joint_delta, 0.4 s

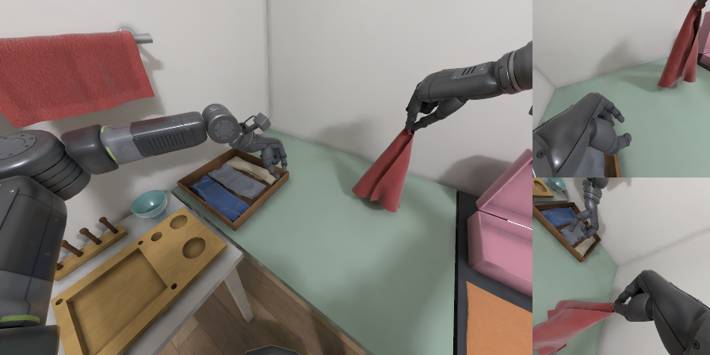R joints 111 53 -69 90 96 -67 -26, 602 -224 1075, 41 -3 -91, 48 86 19, 0, tips 14 42 125, 18 51 126, 6 45 63, -10 43 56, -22 42 51. L joints 113 42 -99 95 98 -45 39, 576 69 924, -16 -39 -91, -92 38 0, 13, tips 15 -28 124, 15 -66 125, 7 -44 74, -10 -41 66, -21 -39 60. Torso joints 174. Base. Head 12 32. Camera 172 17 1261, 73 17 -66, 20 -98 -4

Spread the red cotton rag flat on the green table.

R541432490501480494592500t503523491i503478489m500500500r500500500l501499501 L499500499500500501500501t500500500i500500500m500500500r500500500l500501499 B500500500
